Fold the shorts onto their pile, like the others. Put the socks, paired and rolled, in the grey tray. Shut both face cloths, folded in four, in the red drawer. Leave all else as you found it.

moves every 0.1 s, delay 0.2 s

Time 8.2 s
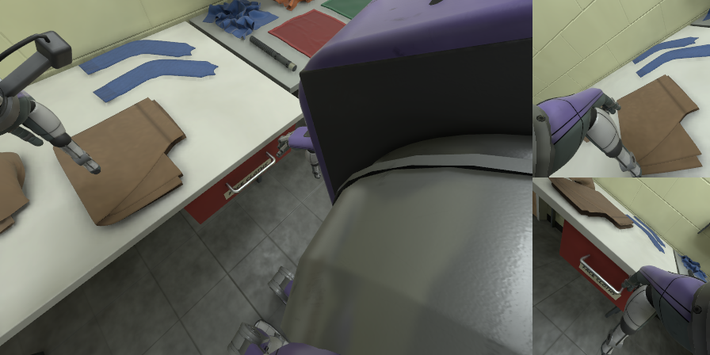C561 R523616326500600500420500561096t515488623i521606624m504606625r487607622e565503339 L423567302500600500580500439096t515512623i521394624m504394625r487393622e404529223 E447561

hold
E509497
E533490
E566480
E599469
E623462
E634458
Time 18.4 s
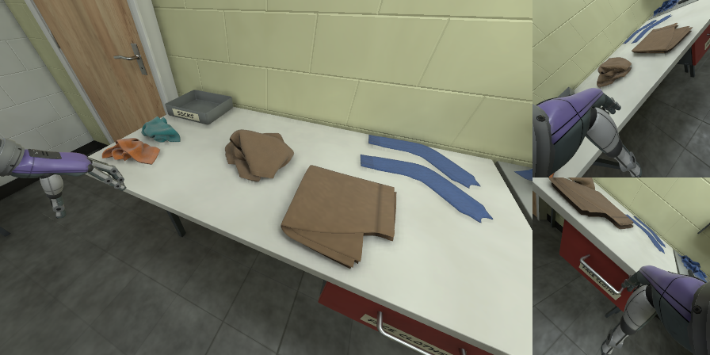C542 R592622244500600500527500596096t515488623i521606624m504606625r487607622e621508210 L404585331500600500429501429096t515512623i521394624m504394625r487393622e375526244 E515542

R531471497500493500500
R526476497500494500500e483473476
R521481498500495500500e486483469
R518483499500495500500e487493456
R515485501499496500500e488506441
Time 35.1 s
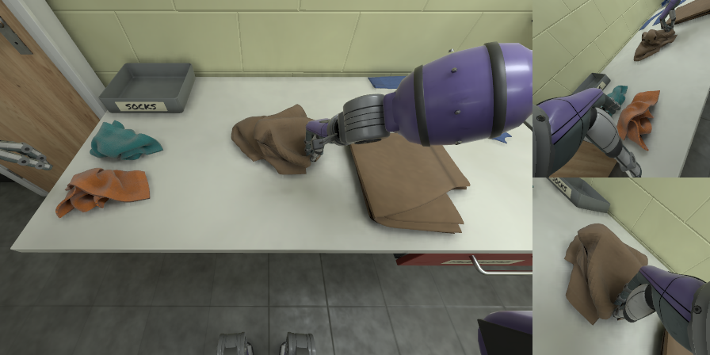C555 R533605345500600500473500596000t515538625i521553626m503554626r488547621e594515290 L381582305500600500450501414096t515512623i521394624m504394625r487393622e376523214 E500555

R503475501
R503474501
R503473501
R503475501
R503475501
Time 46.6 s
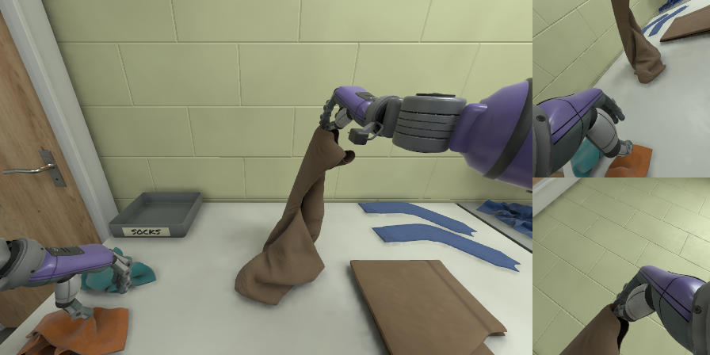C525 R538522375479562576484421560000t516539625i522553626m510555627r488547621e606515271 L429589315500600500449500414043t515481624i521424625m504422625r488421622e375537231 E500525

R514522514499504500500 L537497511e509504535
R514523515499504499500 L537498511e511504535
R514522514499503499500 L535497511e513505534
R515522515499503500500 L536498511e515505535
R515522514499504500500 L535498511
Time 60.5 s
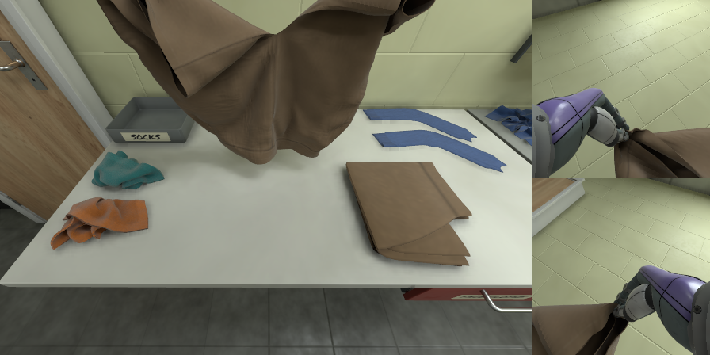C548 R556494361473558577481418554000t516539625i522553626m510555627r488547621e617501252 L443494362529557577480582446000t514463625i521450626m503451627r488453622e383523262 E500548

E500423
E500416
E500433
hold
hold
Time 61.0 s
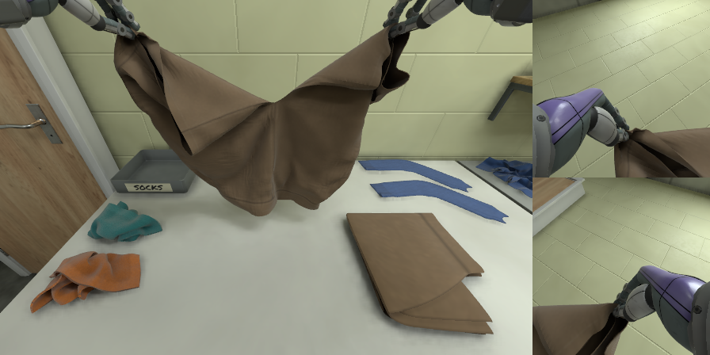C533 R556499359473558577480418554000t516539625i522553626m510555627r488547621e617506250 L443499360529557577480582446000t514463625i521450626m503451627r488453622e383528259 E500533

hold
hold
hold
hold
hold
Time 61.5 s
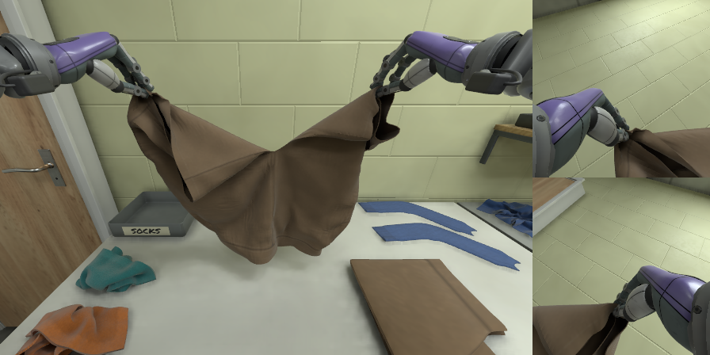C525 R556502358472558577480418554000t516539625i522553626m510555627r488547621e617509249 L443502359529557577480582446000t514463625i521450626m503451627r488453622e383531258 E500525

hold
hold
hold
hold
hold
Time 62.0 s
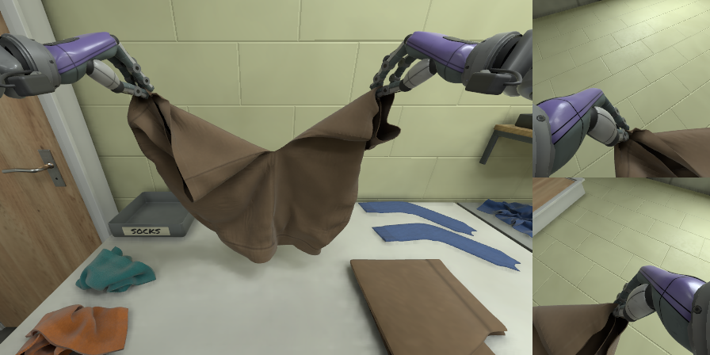C525 R556502358472558577480418554000t516539625i522553626m510555627r488547621e617509249 L443502359529557577480582446000t514463625i521450626m503451627r488453622e383531258 E500525

hold
hold
hold
hold
hold
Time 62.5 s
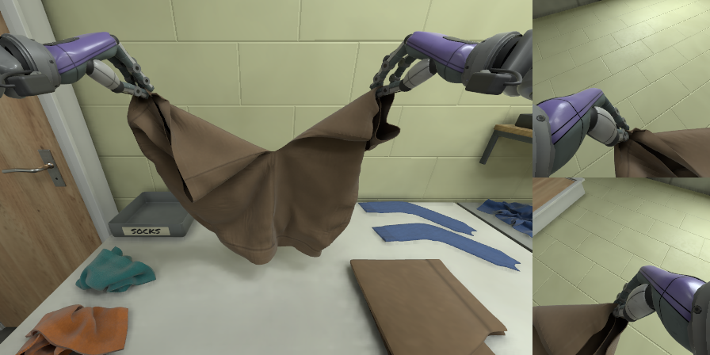C525 R556502358472558577480418554000t516539625i522553626m510555627r488547621e617509249 L443502359529557577480582446000t514463625i521450626m503451627r488453622e383531258 E500525

hold
hold
hold
hold
hold
Re499495498
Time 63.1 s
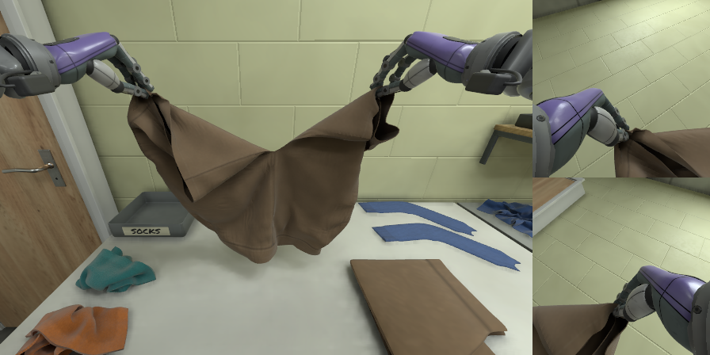C525 R556502358472558577480418554000t516539625i522553626m510555627r488547621e617509249 L443502359529557577480582446000t514463625i521450626m503451627r488453622e383531258 E500525

Re498491496
Re497488495
R500500492500499500500 L500500493500501501500
R500500482500498500500e505499485 L499500482500502501500
R500500475500497500500e508503480 L499499474500503500500
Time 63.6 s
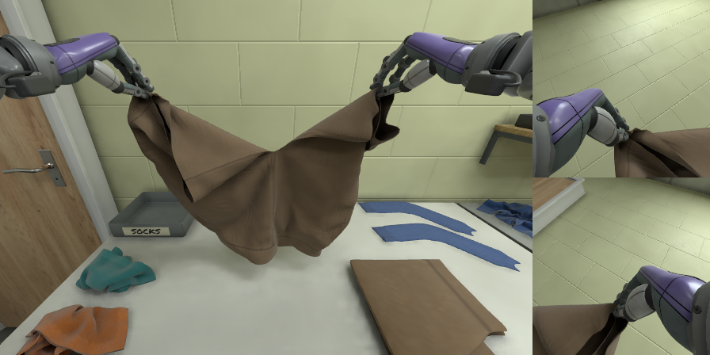C525 R556502358472558577480418554000t516539625i522553626m510555627r488547621e616506248 L443502359529557577480582446000t514463625i521450626m503451627r488453622e383531258 E500525

R500498472500497500500e508505479 L499499472500504500500
R500499473500496500500e508507479 L498499473500504500500
R500500474500496500500e507508480 L498500474500504500500
R499500474500496500500e507509481 L498499474500504500500
R499500473500497500500e507510480 L498499473500503500500
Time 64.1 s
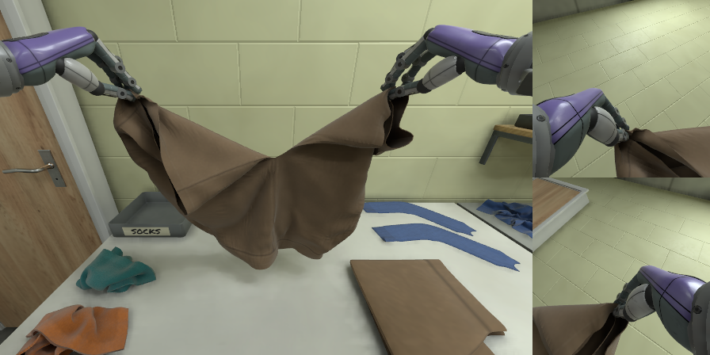C525 R555502346468558575478418553000t516539625i522553626m510555627r488547621e620508238 L443502347533557575477582448000t514463625i521450626m503451627r488453622e379531248 E500525

R500499473500497500500e506512482 L499499473500503500500
R500500473500496500500 L499500473500504500500
R500499474500496500500 L499500473500504500500
R500500474499497500500 L498500474500504500500
R499500474499497500500 L498500474499504500500
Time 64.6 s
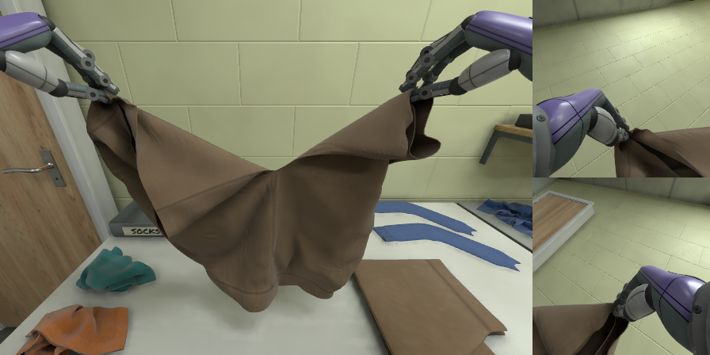C525 R555502331463557574474418551000t516539625i522553626m510555627r488547621e624515228 L442502332537557573474582450000t514463625i521450625m503451627r488453622e376532236 E500525

R499500474500496500500 L499500474499504500500
R499500474500496500500 L499500474500503500500
R499499473500496500500 L499500473500503500500
R499499473500496500500 L498499473500504500500
R499500473500496500500 L498499473500504500500
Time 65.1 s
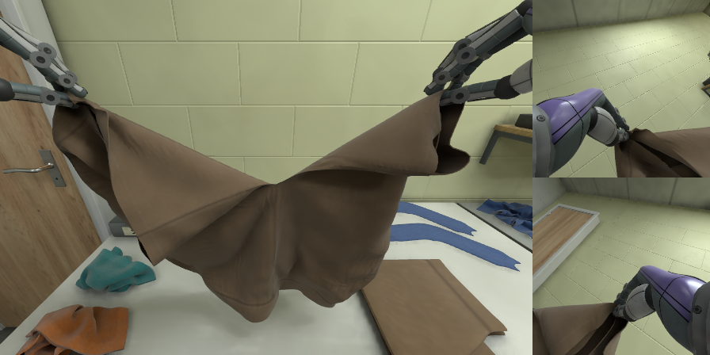C525 R554502317459557571471418550000t516539625i522553626m510555627r488547621e627535228 L441502318542557571471582451000t514462625i521450625m503451627r488453622e374533222 E500525

R500500474500497500500 L498499474500504500500
R500499474499497500500 L499500474500504500500
R500503482499497499500 L499503483
R500507495 L499508495
R500510505 L500511505
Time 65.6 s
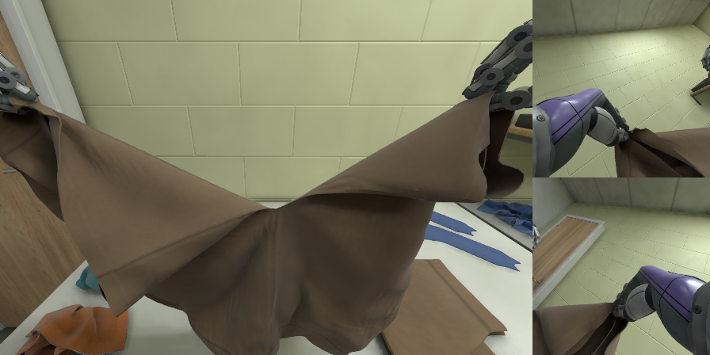C525 R554502303454557568469418548000t516539625i522553626m510555627r488547621e625552234 L441502304547557568467582454000t514462625i521450625m503451627r488453622e376535208 E500525

R500511507 L500512507
R500511506 L500511506
R500511505 L500511505
R500511505 L500511506
R501512506 L499511506
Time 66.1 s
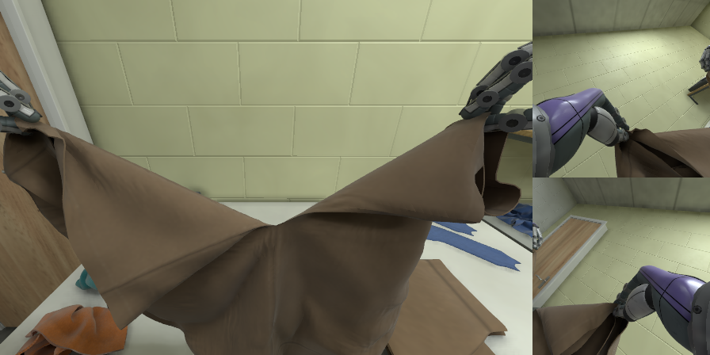C525 R554507303454558567467418548000t516539625i522553626m510555627r488547621e623558235 L441507304547557567467582454000t514462625i521450625m503451627r488453622e376536206 E500525

R501512511 L500512511499500501500
R500514519 L500514518
R500515524499500499500 L500515524498500501500
R500515526498500499500 L500516526498500501500
R500514525498500499500 L500515525499500501500
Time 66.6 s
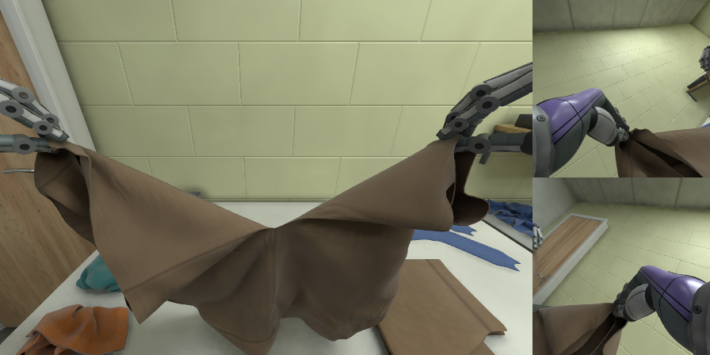C525 R554514309454558567467418548000t516539625i522553626m510555627r488547621e621563236 L441514310547558567466582453000t514462625i521450625m503451627r488453622e376536208 E500525

R501515525 L500515525499500501500
R501515524499500499500 L500515525498500501500
R500515525498500499500 L500515525498500502500
R500514525498500499500e499497510 L499514525
R500514524499500499500 L499515525499499501500
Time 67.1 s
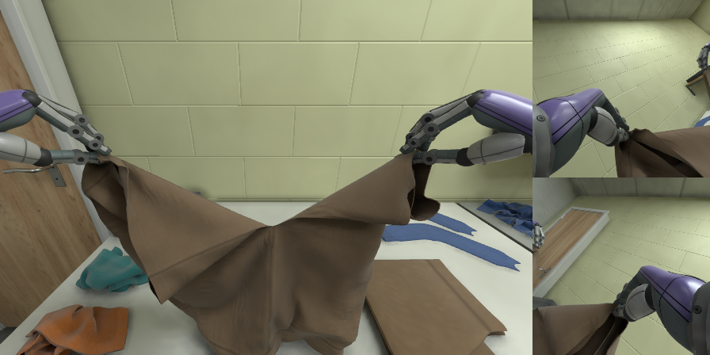C525 R554522322455561565465421550000t516539625i522553626m510555627r488547621e622560237 L441522323547561564465579450000t514462625i521450625m503451627r488453622e374534220 E500525

R500515525499500499500 L500515525499499501500
R500515525499500499500 L500515525498500501500
R500516524499500499500 L500516524499500501500
R500518521499501499500 L499519521499499501500
R500519520499501499500 L499520520499499501500
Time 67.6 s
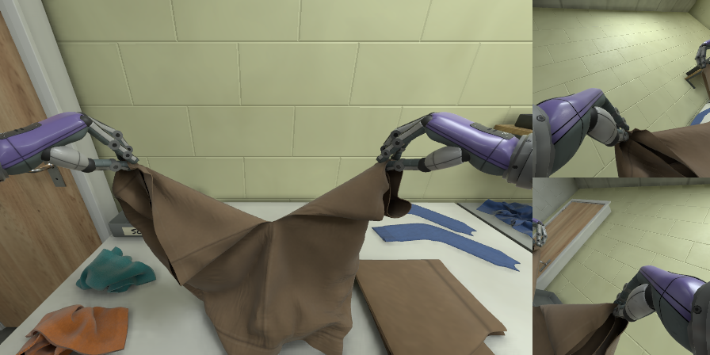C525 R554530336456564563464423552000t516539625i522553626m510555627r488547621e620561244 L441530337545564562463577448000t514462625i521450625m503451627r488453622e375535232 E500525

R500519520499500499500 L500519520499500501500
R500520521499500499500 L500520520499500501500e503502517
R501520520499500499500 L500520520499500501500
R501520519499500499500 L499519520499500501500
R500520520499500499500 L499521520499500501500
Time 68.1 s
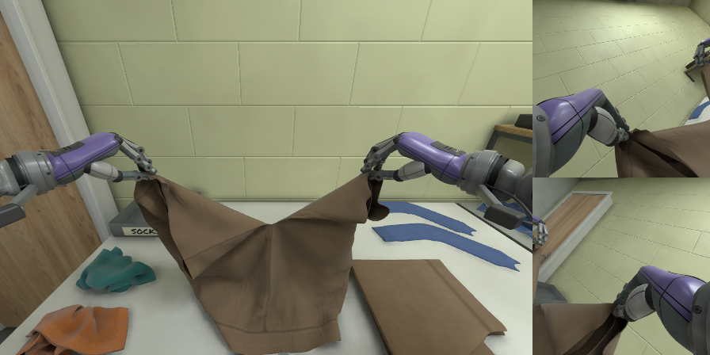C525 R554541347457566562462425554000t516539625i522553626m509555627r488547621e616566250 L441541348544566561462575446000t514462625i521450625m503451627r488453622e377537242 E500525

R500519520499500499500 L500520520499499501500
R500520520 L500520520499499501500
R500520520499500500500 L500519520499500501500
R500520520498501499500 L500520520499500501500
R500520520 L500520520499500501500
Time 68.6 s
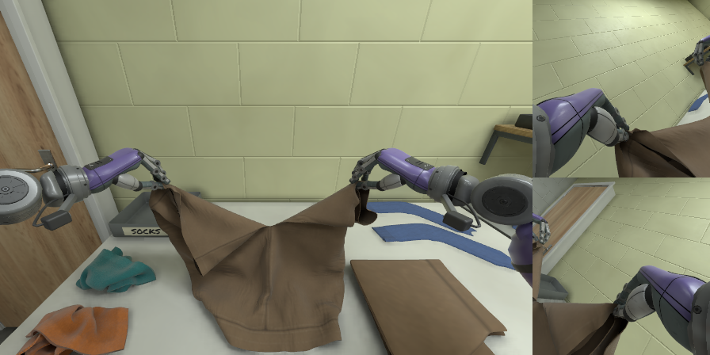C525 R554552358458568560461427556000t516539625i522553626m509555627r488547621e611571256 L441552359543568560461574445000t514462625i521450626m503451627r488453622e380542251 E500525

R501519520499500499500 L500520520499500501500
R501519520 L500520520499500501500
R500520520499500499500 L500520520499499501500e511509517
R500521519 L500521519499499501500
R500523516499500499500 L500522517499500501500
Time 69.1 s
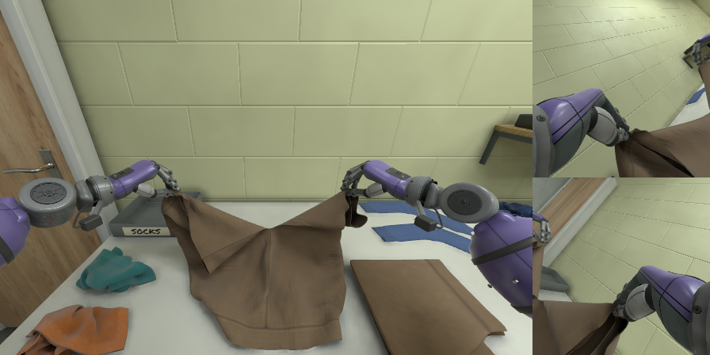C525 R554563369459570559460429558000t516539625i522553626m509555627r488547621e604575263 L442563370542570558459572443000t514462625i521450626m503451627r488453622e385550260 E500525

R500524515498500499500 L500525515499500501500
R500524515 L500525515499500501500
R500524515499501499500 L500524515498500501500
R501524515499501498500 L500524515
R500525515 L500525515499499502500
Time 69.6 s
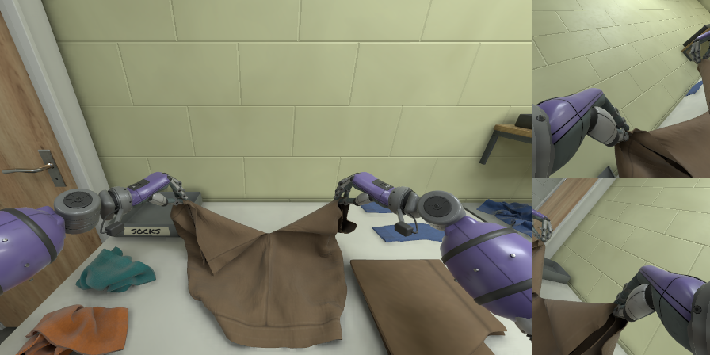C525 R554575378460572557459431559000t516539625i522553626m509555627r488547621e597578268 L442575379541572557458570442000t514462625i521450626m503451627r488453622e392558268 E500525

R500525515499500499500 L500525515499499502500
R500525515498500499500 L500524515499500501500
R501524515498500499500 L500525515498500501500
R501524515 L500525515
R500524515499501499500 L500524515499500501500
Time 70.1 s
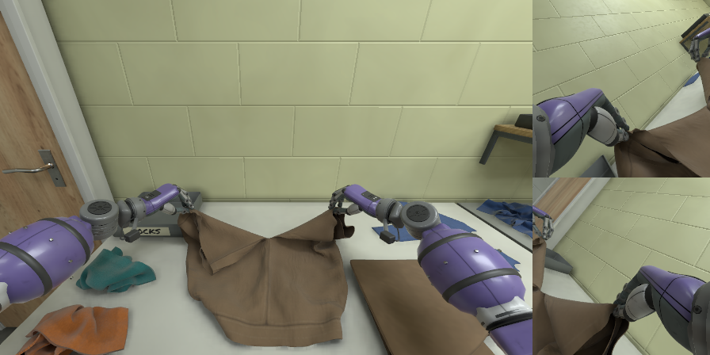C525 R554589386462574555458433561000t516539625i522553626m509555627r488547621e589580274 L442589387539574555457567440000t514462625i521450626m503451627r488453622e402565275 E500525

R500524515498501498500 L500524515499500501500
R501524515 L500523516499499502500
R500518511499500499500 L501518511
R499509505 L500509505499500501500
hold
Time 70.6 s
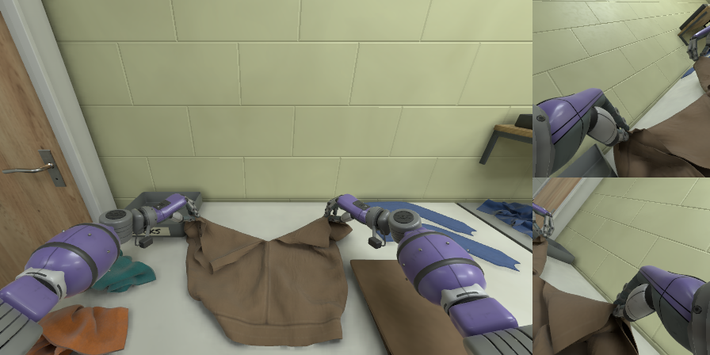C525 R554602394463576553457435563000t516539625i522553626m509555627r488547621e578578282 L442602395538576553456565439000t514462625i521450626m503451627r488453622e418568285 E500525

hold
hold
E500507
E500529
E500561
